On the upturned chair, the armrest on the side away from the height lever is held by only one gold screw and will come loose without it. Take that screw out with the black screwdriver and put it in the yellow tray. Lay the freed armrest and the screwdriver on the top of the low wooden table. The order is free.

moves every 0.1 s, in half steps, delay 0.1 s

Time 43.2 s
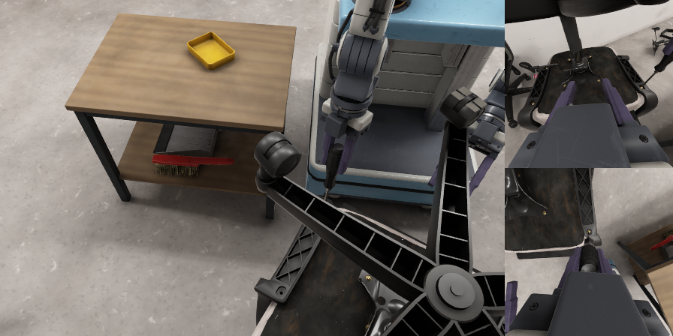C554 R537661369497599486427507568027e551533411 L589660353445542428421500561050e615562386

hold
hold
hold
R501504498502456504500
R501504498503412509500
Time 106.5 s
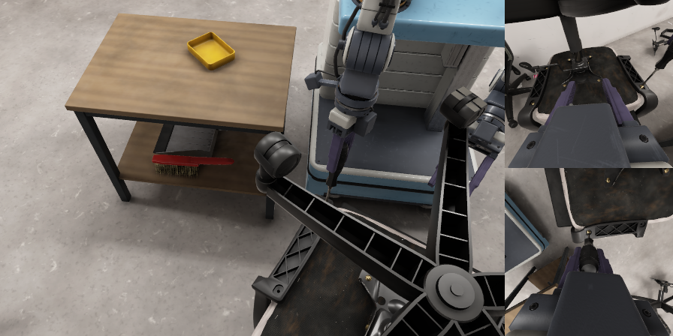C554 R538658368496599488425489435027e553532412 L589660353445542428421500561050e615562386

R501500498495628485500
R501502498495628485500
R498500499495628482500
R498500499494628484500
R498500499495620485500
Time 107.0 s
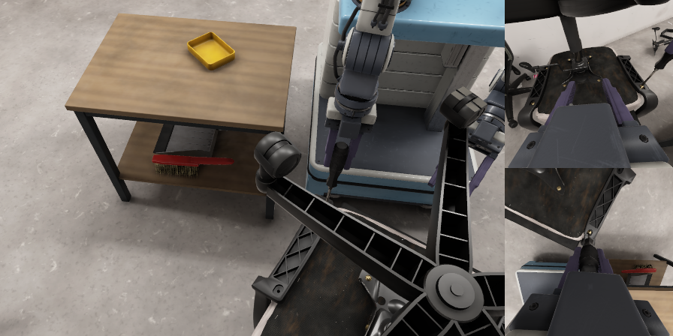C554 R538658368496599488404500528027e553532412 L589660353445542428421500561050e615562386

R500504500497582491500
R499508502499542494500
R498506503
R496504507
R492502509
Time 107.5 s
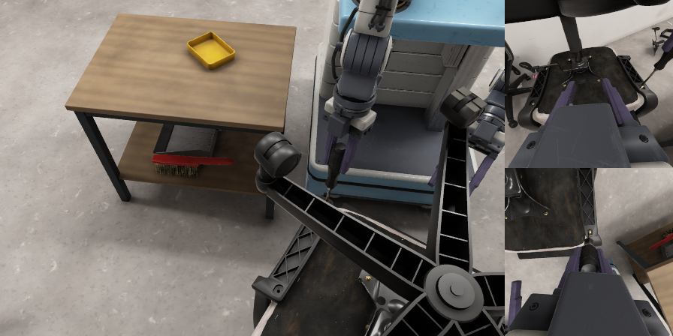C554 R538659368497599487427506568027e552532411 L589660353445542428421500561050e615562386

R491502511
R498506503
R505506496
R508506496
hold
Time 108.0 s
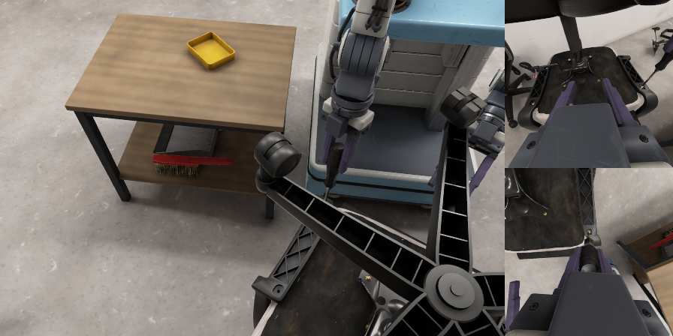C554 R537659368496599488427506569027e552533411 L589660353445542428421500561050e615562386

R503504499
hold
hold
R500504500502456504500
R503504499503412509500
R503504499506380513500
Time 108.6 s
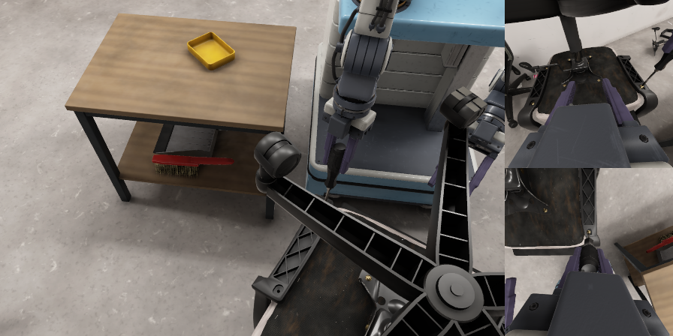C554 R538659368496599488419504558027e552533411 L589660353445542428421500561050e615562386

R503504499505372515500
R502504501505370515500
R502504501505370515500
R502504501506370516500
R502504501506370516500
